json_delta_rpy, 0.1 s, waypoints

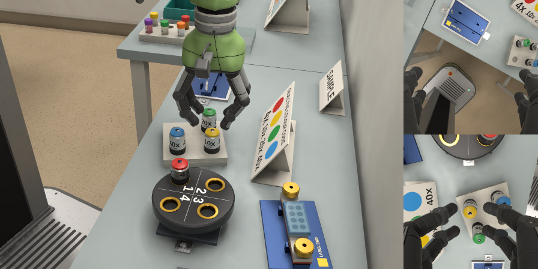R 563 46 96, 0 0 -100, -95 -31 0, 34, tips 18 -25 146, 18 25 146, -18 24 146, -18 -24 146. L 326 199 222, 22 0 -98, 69 -71 15, 126, tips 18 74 147, 18 -74 147, -18 -74 147, -18 74 147. Camera 827 -467 481, -39 70 -60, 87 49 2

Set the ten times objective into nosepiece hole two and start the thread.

{"right": {"position": {"x": -0.1, "y": 5.3, "z": -7.8}, "rotation": {"roll": 0.4, "pitch": -0.1, "yaw": 16.0}, "thumb": {"thumb_x": -0.3, "thumb_y": -0.1, "thumb_z": 0.0}, "index": {"index_x": 0.0, "index_y": -0.2, "index_z": -0.3}, "middle": {"middle_x": 0.0, "middle_y": 0.1, "middle_z": -0.1}, "ring": {"ring_x": 0.0, "ring_y": -0.6, "ring_z": -0.3}}, "left": {"position": {"x": 0.3, "y": -0.2, "z": -0.4}}}
